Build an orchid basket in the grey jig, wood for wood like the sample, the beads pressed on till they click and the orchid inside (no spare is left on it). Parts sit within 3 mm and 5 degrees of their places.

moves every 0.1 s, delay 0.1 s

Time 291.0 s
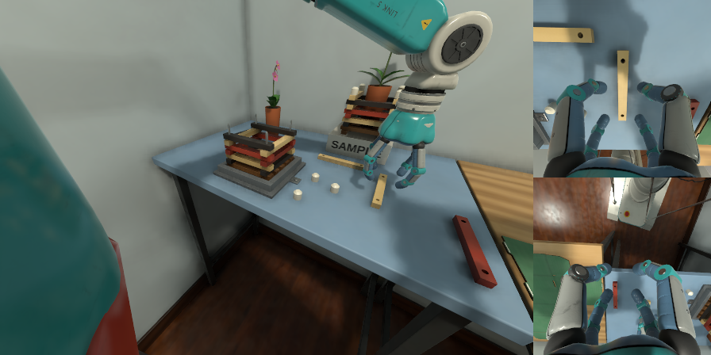C534 R553519257500600500472500596043t500472623i528500623m500529623r472500623e606436218 L564548330499600500598501522059t500536623i536500623m500464623r464500623e497465331 E545533

L501508500501500499500t500498500i498500500m500502500r502500500
L502518501t500489500i489500500m500511500r511500500
L501519501t500488500i488500500m500512500r512500500
L500514500t500488500i488500500m500512500r512500500
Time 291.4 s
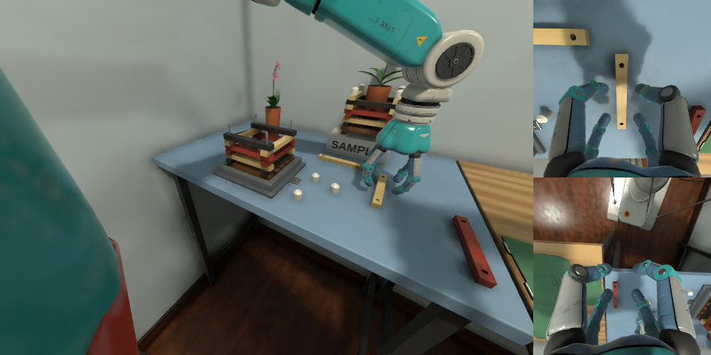C534 R553519257500600500472500596043t500472623i528500623m500529623r472500623e606436218 L564553330500600500598500521047t500530623i531500623m500469623r469500623e498468330 E545533

L499507499t500489500i488500500m500512500r512500500
L499501499t500498499i496500499m500504499r504500499
Lt500492497i488500495m500512495r512500495
Lt500499500i499500500m500503500r503500500
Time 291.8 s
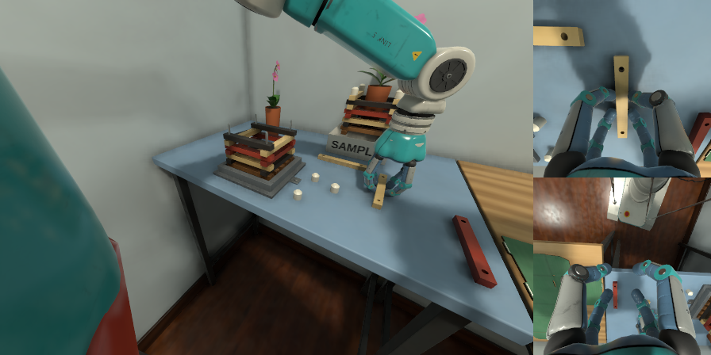C534 R553519257500600500472500596043t500472623i528500623m500529623r472500623e606436218 L564557330500600501598500521026t500520623i520500623m500480623r480500623e499471329 E545533

Lt500494498i491500497m500508497r509500497
Lt500488494i484500492m500516492r516500492
Lt500485492i478500488m500521488r522500488
hold
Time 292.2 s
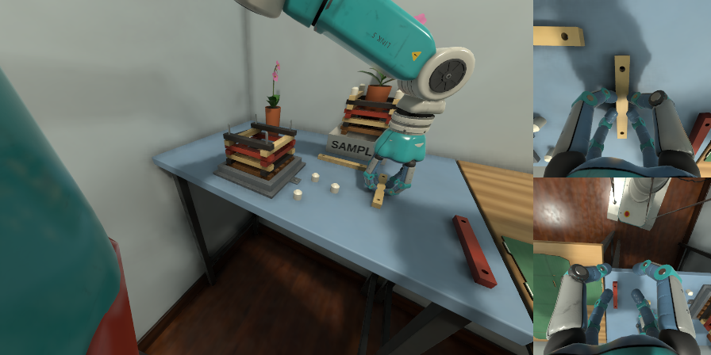C534 R553519257500600500472500596043t500472623i528500623m500529623r472500623e606436218 L564557330500600501598500522021t500517622i517500622m500483622r483500622e499471329 E545533

Li480500489r519500489
L500494499
L498487500
L493476502
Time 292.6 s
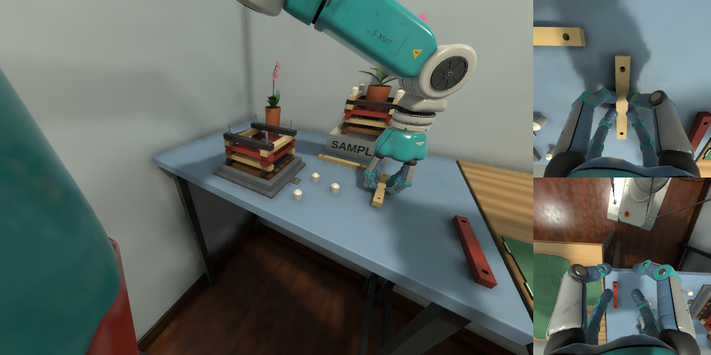C534 R553519257500600500472500596043t500472623i528500623m500529623r472500623e606436218 L564555330500600501598500522020t500517622i517500622m500483622r484500622e499470330 E545533

Re500499500 L486466504e485472511
L477462508e477467515
L470463511
L465466513
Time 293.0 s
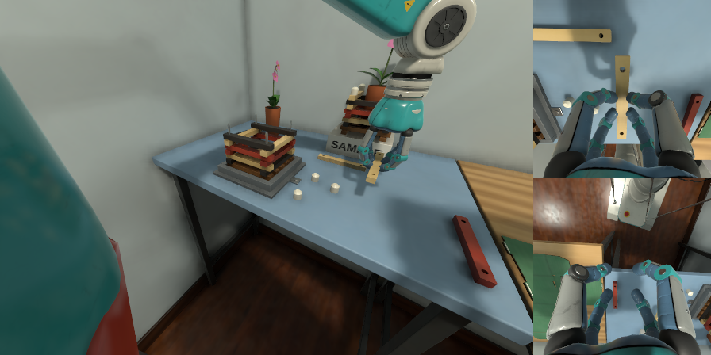C534 R553519257500600500472500596043t500472623i528500623m500529623r472500623e606436218 L557541333500600501598499521020t500517622i517500622m500483622r484500622e492459334 E545533

L463468514
L461471515499500500500
L460472516
L458475516
